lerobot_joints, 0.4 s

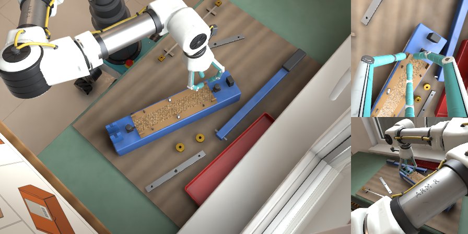R joints 126 50 -111 123 104 -73 98, 556 -149 109, 8 14 -99, 87 -49 1, 19, tips 0 -16 200, 14 8 200, -14 8 200. Torso joints 238. Base. Camera 818 -594 1136, -24 27 -93, 82 57 -5
{"j1.pos": 126.3, "j2.pos": 50.0, "j3.pos": -111.0, "j4.pos": 122.9, "j5.pos": 103.5, "j6.pos": -72.6, "j7.pos": 98.2, "grip.pos": 11, "thumb_x.pos": 0.0, "thumb_y.pos": -16.3, "thumb_z.pos": 199.6, "index_x.pos": 13.7, "index_y.pos": 8.1, "index_z.pos": 199.6, "middle_x.pos": -13.9, "middle_y.pos": 8.0, "middle_z.pos": 199.6, "t1.pos": 237.8, "forward.pos": 0.0, "left.pos": 0.0, "turn_left.pos": 0.0}

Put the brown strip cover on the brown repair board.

{"j1.pos": 124.0, "j2.pos": 50.2, "j3.pos": -112.1, "j4.pos": 123.5, "j5.pos": 100.7, "j6.pos": -70.9, "j7.pos": 98.8, "grip.pos": 11, "thumb_x.pos": 0.0, "thumb_y.pos": -15.6, "thumb_z.pos": 199.0, "index_x.pos": 13.4, "index_y.pos": 8.0, "index_z.pos": 200.0, "middle_x.pos": -14.2, "middle_y.pos": 8.3, "middle_z.pos": 199.7, "t1.pos": 237.7, "forward.pos": 0.0, "left.pos": 0.0, "turn_left.pos": 0.0}
